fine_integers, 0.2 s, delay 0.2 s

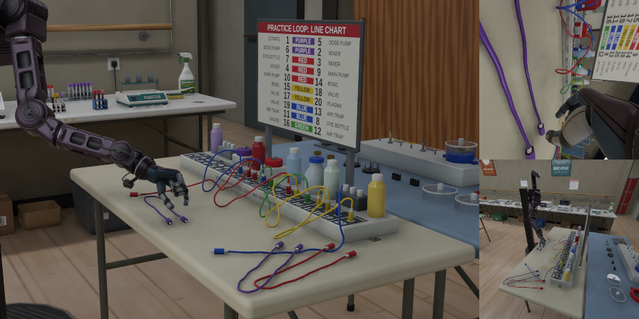R 71 -674 41, -37 -66 -66, 82 -56 9, 14, tips 13 21 105, 13 58 105, 6 37 62, -8 34 56, -18 33 50. Base. Camera -1227 -1632 526, 84 50 -22, 51 -86 0
7146,-67400,4066,22384,11181,-9499,1415,1317,2056,10453,1292,5781,10521,552,3681,6199,-813,3354,5591,-1761,3312,4967,0,0,0

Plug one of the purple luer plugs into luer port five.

6867,-68037,3878,22390,11180,-9495,1402,1306,2068,10453,1263,5812,10525,547,3684,6148,-817,3346,5587,-1740,3315,4975,-3,-15,-2
